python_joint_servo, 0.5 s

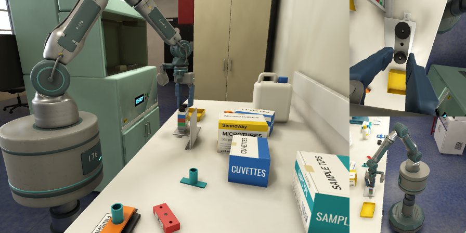R joints -35 29 108 0 43 -42, 460 297 120, 0 0 -100, -97 23 0, 35. Torso joints 254. Camera 626 -776 399, -17 94 -30, 98 18 -1
arm.servo_j([-0.606, 0.509, 1.877, -0.003, 0.749, -0.734])
arm.gripper.move(0.035)
torso.move(0.254)

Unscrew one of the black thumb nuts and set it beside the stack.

arm.servo_j([-0.610, 0.541, 1.816, 0.000, 0.773, 0.445])
